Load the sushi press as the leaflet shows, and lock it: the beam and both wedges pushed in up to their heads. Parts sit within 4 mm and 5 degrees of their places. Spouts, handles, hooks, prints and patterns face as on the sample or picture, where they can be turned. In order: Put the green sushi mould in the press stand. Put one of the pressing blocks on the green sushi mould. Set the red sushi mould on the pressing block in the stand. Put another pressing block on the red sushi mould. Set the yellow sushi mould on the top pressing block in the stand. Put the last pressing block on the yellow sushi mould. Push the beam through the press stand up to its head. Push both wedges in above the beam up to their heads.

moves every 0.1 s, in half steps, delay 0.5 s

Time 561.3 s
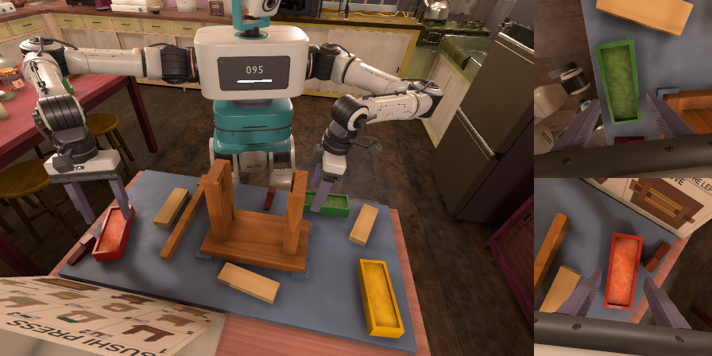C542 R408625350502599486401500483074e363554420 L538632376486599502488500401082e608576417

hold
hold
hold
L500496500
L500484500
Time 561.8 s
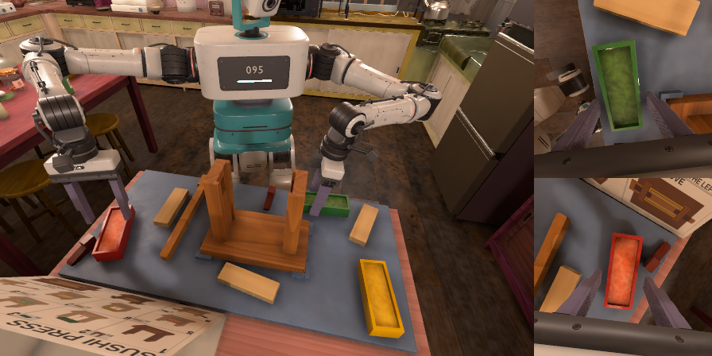C542 R408625350502599486401500483074e363554420 L538635376486599501488500401069e608577418

L497464498
L484434495500502500500
L468408493
L450398490
Re500500500 L438396486500502500500e444442451
L432396487500504500500e438418456
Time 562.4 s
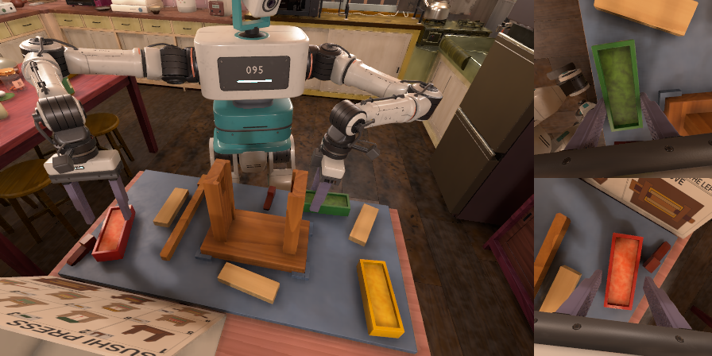C542 R408625350502599486401500483074e363554420 L537632376486599501488500401058e608576417

L431396486500504500500e438402469
L431396486e432402477
L431396486500502500500e430404487
L431398486e425406496
L431406478497504500500e420418500
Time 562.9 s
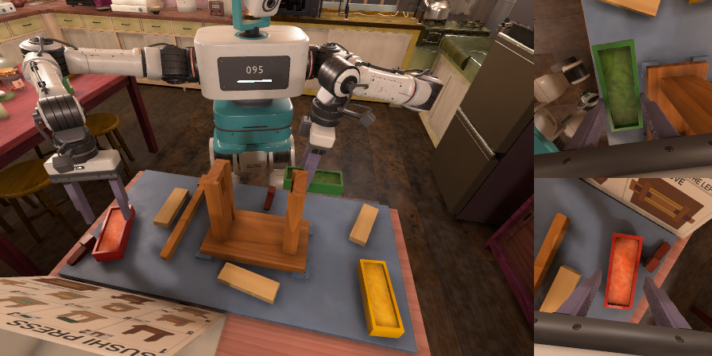C542 R408625350502599486401499484074e363554420 L526608374486599502486500401058e599566409

L435440446e409450491
L442478414
L452498407499502502500
L464502418
L479508444
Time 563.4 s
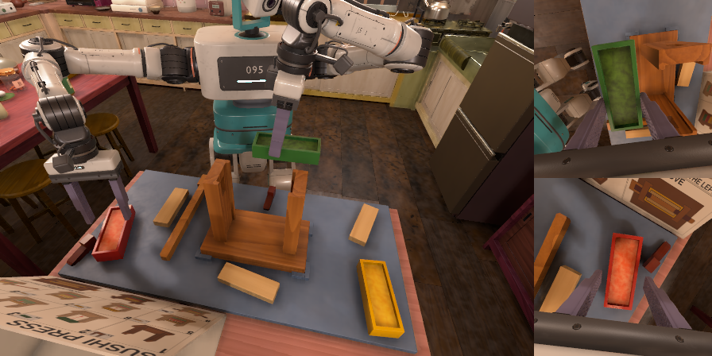C542 R408625350502599486401499484074e363554420 L505578369487599503483501401058e575536403

L490512467498500499500
L498510486
L501506496
L501504498
hold
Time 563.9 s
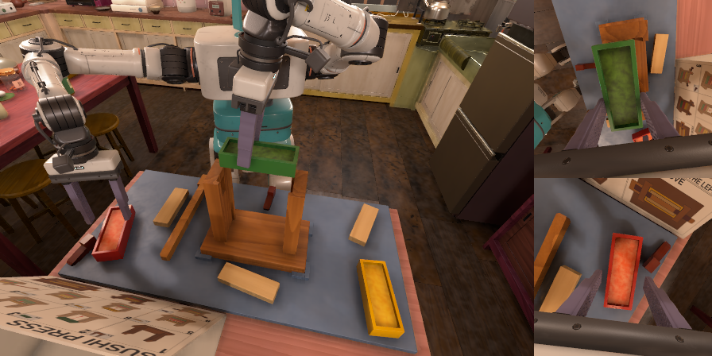C542 R407625350502599486401499484074e363554420 L493575350486599503481501402058e553535399

hold
hold
hold
L503506500
L503514500497498500500
